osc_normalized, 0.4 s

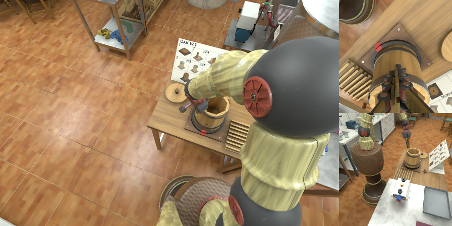R 441 286 1010, 26 -14 -95, 48 88 0, 0. Base. Camera 28 229 1762, 37 23 -90, 53 -85 0

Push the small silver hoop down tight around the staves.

[0.010, 0.003, -0.003, 0.000, 0.000, 0.000, 1.00, 0.000, 0.000, 0.000]
